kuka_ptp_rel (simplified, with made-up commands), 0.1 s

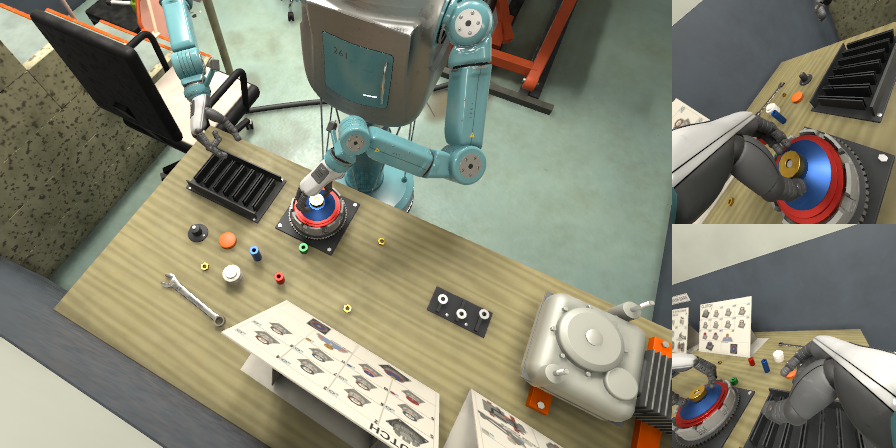R joints 56 76 -65 121 76 -20 60, 477 -193 176, 0 79 -62, 100 0 0, 28, tips 15 17 124, 15 76 125, 6 43 74. L joints 49 25 -54 117 27 -86 39, 477 56 100, 0 0 -100, -90 43 0, 49, tips 15 -15 124, 24 -79 126, 7 -79 125. Torso joints 262. Base. Camera 897 343 977, -39 -21 -90, -47 88 -1

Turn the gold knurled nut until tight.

L: GRIP(39.5)
L: SET_thumb({thumb_x 0.0, thumb_y -1.3, thumb_z 0.0})
L: SET_index({index_x 0.0, index_y 1.7, index_z 0.0})
L: SET_middle({middle_x 0.0, middle_y 1.5, middle_z 0.0})
